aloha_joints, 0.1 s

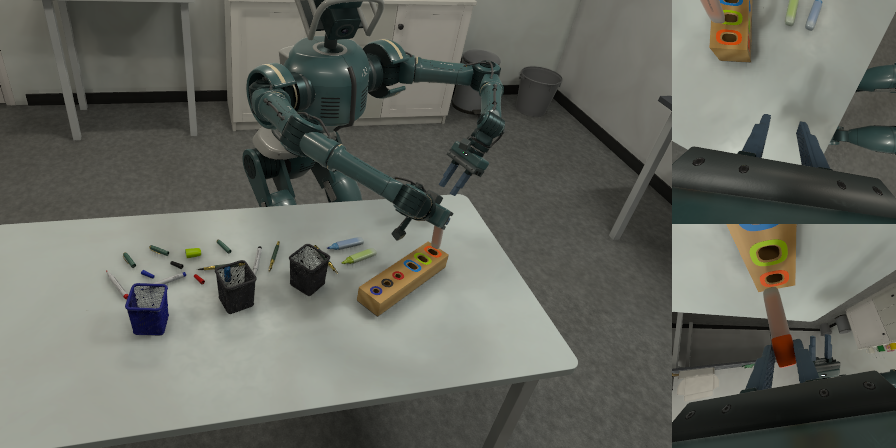R joints 103 20 -121 50 -10 71 88, 594 -56 178, -12 77 -62, -98 -18 -3, 27. L joints 95 48 -96 98 116 -67 130, 470 127 130, -5 -49 -87, -100 9 1, 38. Torso joints 251. Base. Camera 1286 -1033 1045, -58 53 -62, 61 79 9
[1.658, 0.835, -1.674, 1.711, 2.018, -1.178, 2.264, 0.34, 1.792, 0.355, -2.113, 0.878, -0.180, 1.237, 1.531, 0.25, 0.251, 0.000, 0.000, 0.000]

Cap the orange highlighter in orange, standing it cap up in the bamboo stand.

[1.659, 0.835, -1.673, 1.711, 2.019, -1.179, 2.265, 0.34, 1.784, 0.333, -2.161, 0.859, -0.123, 1.226, 1.574, 0.19, 0.250, 0.000, 0.000, 0.000]
